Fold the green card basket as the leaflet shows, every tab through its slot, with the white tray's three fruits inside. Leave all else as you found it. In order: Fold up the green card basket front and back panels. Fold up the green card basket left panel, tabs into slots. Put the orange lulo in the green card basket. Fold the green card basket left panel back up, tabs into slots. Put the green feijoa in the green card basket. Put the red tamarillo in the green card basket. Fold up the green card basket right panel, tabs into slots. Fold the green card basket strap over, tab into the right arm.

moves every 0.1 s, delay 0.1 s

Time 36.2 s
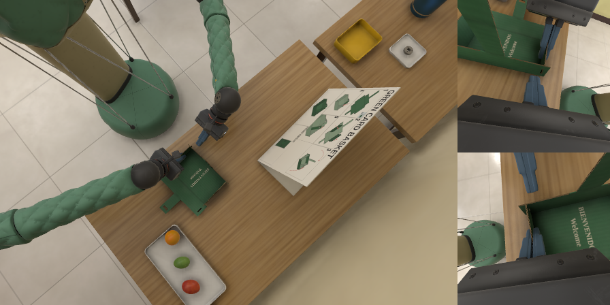C581 R458742283537584539573500432001e324663217 L473737294450567446426500568000e477718447

L500499501
hold
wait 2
R500499501500500500523
hold
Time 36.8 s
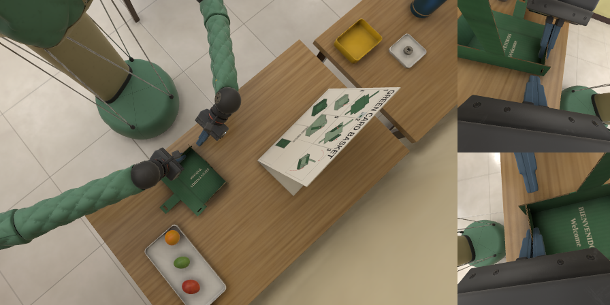C581 R458742283537584539573500432001e324663217 L473737294450567446426500568000e477718447

hold
hold
R496490498
R489475491
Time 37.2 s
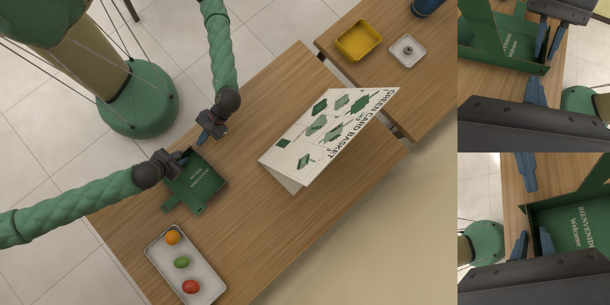C581 R458742283537584540573500432024e323662217 L473737294450567446426500568000e477718447

R485467482500501499503 L495492500499500500515e498502493
R485469473501503498500 L486481497e499501490
R490478465502505497512 L480477494500501500526e500500486
R495487456504508495500 L478482490
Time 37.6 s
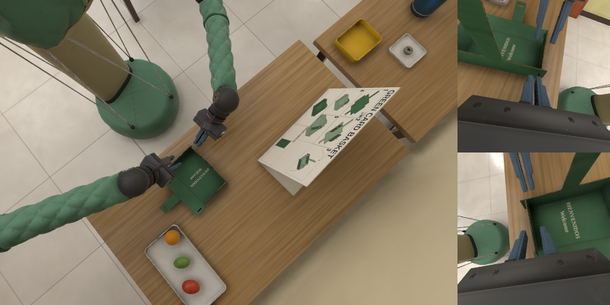C581 R452730273540583539571499429035e312652215 L469732293450567445426500568024e477719445

R497495451505509494509 L478495486
R498496450504510493500 L479510483
R498496451504510493509 L481519483
R498496450504510493500 L482522484
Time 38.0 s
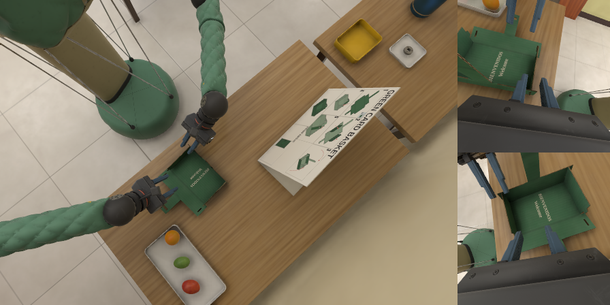C581 R451727251553576538560498420053e302647215 L460733286449567446427500568026e474721438

R498495450504510493509 L484519485
R498495451504510493500 L487516488
R497497451504510493509e493500502 L491510492
R497500451504510493500e496503502 L496503497
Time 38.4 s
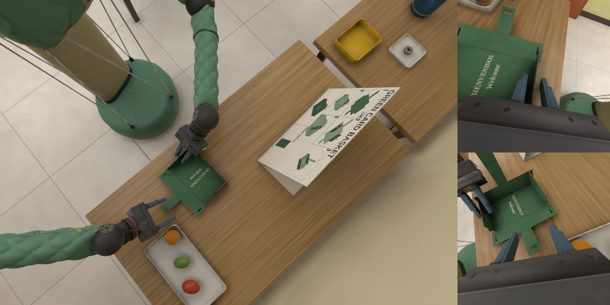C581 R451726229565567534548499412071e296644216 L454742279449567446427500568026e470723434

R498504454503510493507 L500499501500499500474
R498509459503509494500
R499508471503507495500
R499503487
